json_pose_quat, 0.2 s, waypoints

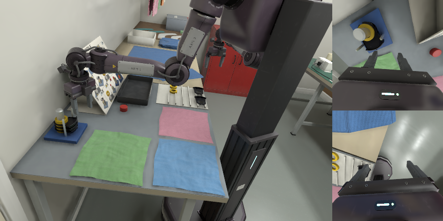R 495 -213 148, 0 0 -100, 0 -100 0, 110. L 220 638 115, 0 0 -100, 55 -83 0, 58. Base. Camera -538 678 606, 73 -41 -55, -42 -90 12
{"right": {"position": [0.495, -0.213, 0.148], "rotation": [0.001, 1.000, 0.000, -0.001], "gripper": 0.110}, "left": {"position": [0.220, 0.638, 0.115], "rotation": [0.001, -0.958, -0.288, 0.001], "gripper": 0.058}, "base": [0.000, 0.000, 0.000]}

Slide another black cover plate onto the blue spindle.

{"right": {"rotation": [0.000, 1.000, 0.000, 0.000]}, "left": {"position": [0.228, 0.622, 0.110], "rotation": [0.000, -0.978, -0.209, 0.001]}}
